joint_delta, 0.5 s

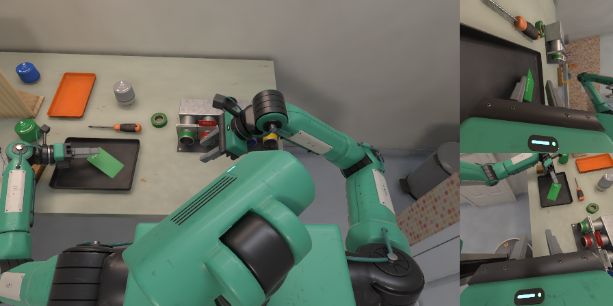R joints 62 19 -51 126 -99 85 2, 409 70 300, -2 69 -73, 100 3 0, 39. L joints 7 47 7 78 -67 86 -18, 548 462 59, 31 -88 -37, -27 -46 85, 41. Torso joints 633. Base. Camera -16 36 947, 54 -4 -84, -1 -100 4

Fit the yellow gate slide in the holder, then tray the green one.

L501500499500499500500522 B500500500
